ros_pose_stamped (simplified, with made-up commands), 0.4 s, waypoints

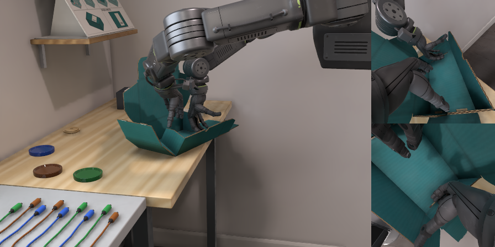R 477 -139 811, -66 11 -74, 73 -11 -67, 81, tips 13 -28 91, 17 68 105, 6 66 106, -9 68 103, -24 61 92. L 531 -3 872, 4 0 -100, -6 100 -1, 81, tips 13 11 103, 17 -88 105, 3 -90 105, -10 -90 102, -24 -88 86. Base. Camera 20 1153 1221, 37 -89 -28, -93 -38 -3
right_pose: {position: {x: 0.4771, y: -0.1395, z: 0.8114}, orientation: {x: -0.709, y: -0.606, z: 0.233, w: 0.274}}
right_gripper: {position: 0.0806}
right_thumb: {thumb_x: 0.0128, thumb_y: -0.0284, thumb_z: 0.0914}
right_index: {index_x: 0.0173, index_y: 0.0680, index_z: 0.1047}
right_middle: {middle_x: 0.0061, middle_y: 0.0661, middle_z: 0.1060}
right_ring: {ring_x: -0.0092, ring_y: 0.0675, ring_z: 0.1035}
right_little: {little_x: -0.0235, little_y: 0.0609, little_z: 0.0922}
left_pose: {position: {x: 0.5314, y: -0.0026, z: 0.8715}, orientation: {x: -0.032, y: 0.999, z: -0.003, w: 0.021}}
left_gripper: {position: 0.0806}
left_thumb: {thumb_x: 0.0130, thumb_y: 0.0108, thumb_z: 0.1032}
left_index: {index_x: 0.0172, index_y: -0.0880, index_z: 0.1046}
left_middle: {middle_x: 0.0034, middle_y: -0.0897, middle_z: 0.1051}
left_ring: {ring_x: -0.0103, ring_y: -0.0902, ring_z: 0.1024}
left_little: {little_x: -0.0236, little_y: -0.0882, little_z: 0.0855}
base: {forward: 0.0000, left: 0.0000, turn_left: 0.000}

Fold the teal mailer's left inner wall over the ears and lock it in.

right_pose: {position: {x: 0.4763, y: -0.1396, z: 0.8068}, orientation: {x: -0.706, y: -0.607, z: 0.238, w: 0.278}}
right_index: {index_x: 0.0191, index_y: 0.0728, index_z: 0.1063}
right_middle: {middle_x: -0.0023, middle_y: 0.0761, middle_z: 0.1036}
right_ring: {ring_x: -0.0092, ring_y: 0.0677, ring_z: 0.1035}
right_little: {little_x: -0.0235, little_y: 0.0608, little_z: 0.0922}
left_pose: {position: {x: 0.5414, y: -0.0342, z: 0.8040}, orientation: {x: -0.029, y: 0.999, z: -0.002, w: 0.026}}
left_thumb: {thumb_x: 0.0130, thumb_y: 0.0108, thumb_z: 0.1033}
left_index: {index_x: 0.0172, index_y: -0.0896, index_z: 0.1045}
left_ring: {ring_x: -0.0106, ring_y: -0.0900, ring_z: 0.1019}
left_little: {little_x: -0.0237, little_y: -0.0890, little_z: 0.0856}
base: {forward: -0.0001, left: 0.0000, turn_left: 0.000}
